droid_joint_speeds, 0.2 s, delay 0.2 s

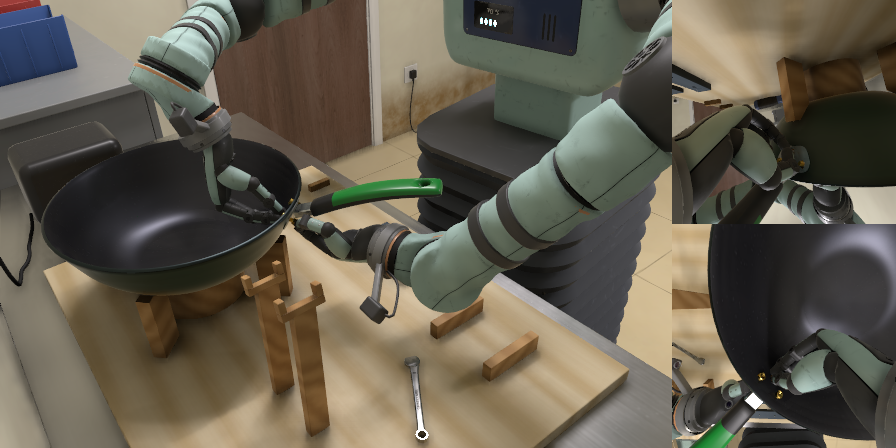R joints 74 38 -61 74 134 -103 132, 497 -48 1006, -51 72 -47, 30 -36 -88, 0, tips 11 38 103, 18 44 105, 4 43 105. L joints 86 37 -122 92 -86 -59 55, 483 -34 994, 49 -73 48, 34 67 66, 0, tips 15 -32 89, 17 -41 89, 6 -38 53. Torso joints 300. Base. Camera 831 484 1397, -52 -65 -56, -75 66 -7

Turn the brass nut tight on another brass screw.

[0.00, 0.00, 0.00, 0.01, 0.00, 0.00, 0.00, 1.00, 0.000, 0.000, 0.000, 0.000, 0.000, 0.000, 0.000, 0.000, 0.000, -0.01, 0.00, 0.00, -0.03, -0.06, -0.05, 0.18, 0.94, 0.002, 0.033, 0.010, -0.003, -0.036, 0.009, -0.003, 0.008, 0.023, 0.000, 0.000, 0.000, 0.00]
